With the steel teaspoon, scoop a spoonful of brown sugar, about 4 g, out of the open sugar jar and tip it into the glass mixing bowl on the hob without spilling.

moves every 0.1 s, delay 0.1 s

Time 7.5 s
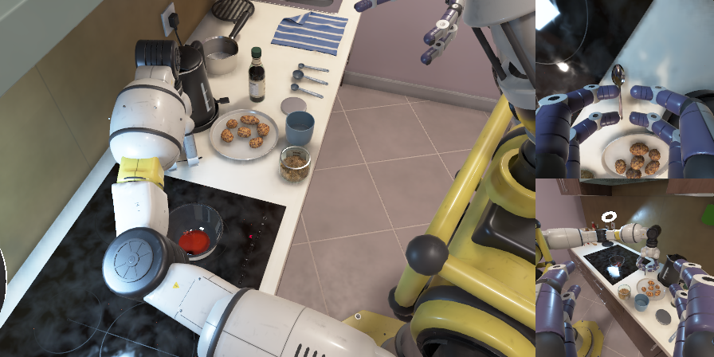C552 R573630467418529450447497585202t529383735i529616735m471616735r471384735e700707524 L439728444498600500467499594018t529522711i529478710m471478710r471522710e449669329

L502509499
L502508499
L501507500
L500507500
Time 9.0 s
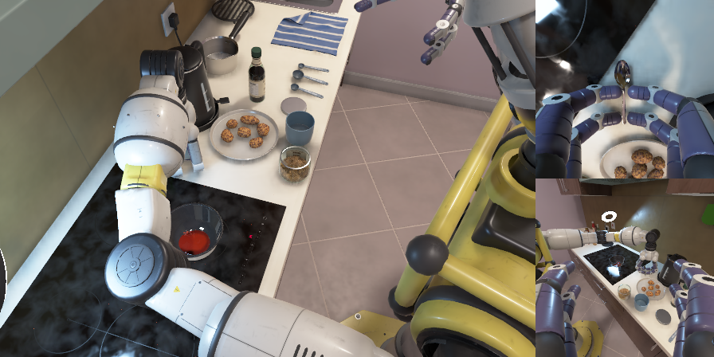C552 R573630467418529450447497585202t529383735i529616735m471616735r471384735e700707524 L440733444500600500466500594008t529517710i529483710m471483710r471517710e449671328

L495500500500501500500t500490495i500516492m500515492r500484492
L492499501500503500500t500493497i500510495m500510495r500490495
L489500501500504500500t500498499i500503499m500503499r500495497
L487501501500504500500t500502500i500496502m500496503r500501500
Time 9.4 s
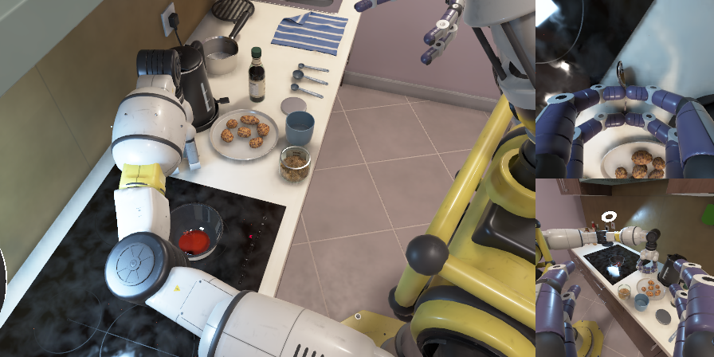C552 R573630467418529450447497585202t529383735i529616735m471616735r471384735e700707524 L437733444500600500470500595000t529513709i529490706m471490706r471512708e449670329

L486501500500505500500t500503501i500494503m500494504r500503501
L486500501500505501500i500495503r500504502
L486500501501505501500t500500501i500499501m500499501r500502502
L486500501501504501500t500501501i500499501m500499501r500502502
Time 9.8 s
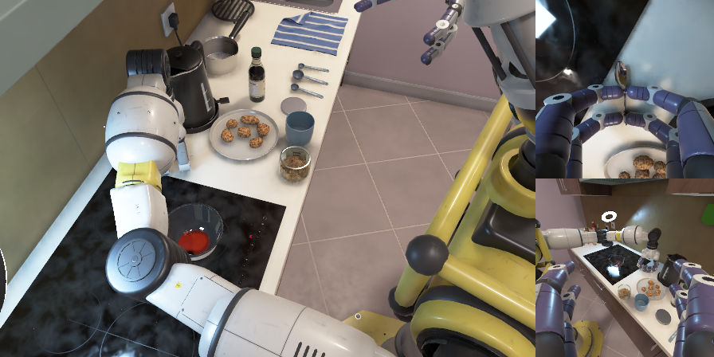C552 R573630467418529450447497585202t529383735i529616735m471616735r471384735e700707524 L431733444501600500477501597005t529516709i529485709m471484709r471515709e450669330

L486500501500504501500t500501501i500499501
L488500501500504501500
L491500502500503501500t500501502i500499501r500501501
L495499501501502501500t500507502i500493501m500494501r500506501
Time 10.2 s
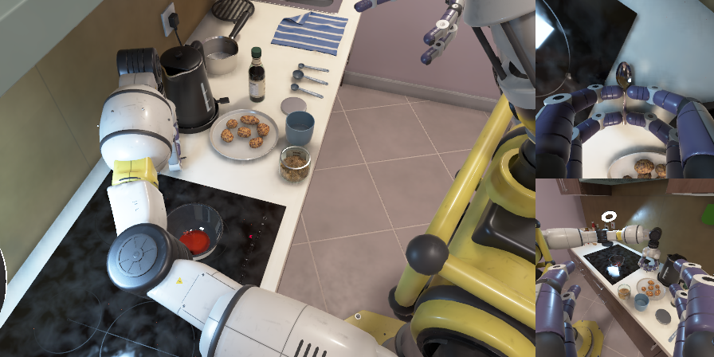C552 R573630467418529450447497585202t529383735i529616735m471616735r471384735e700707524 L426733445501600499482501598006t529516710i529484710m471484710r471516710e450667331

L500496501t500508501r500507500
L506494501t500508500i500495500r500505500
L514493502t500501500i500499500
L520495503t500498499
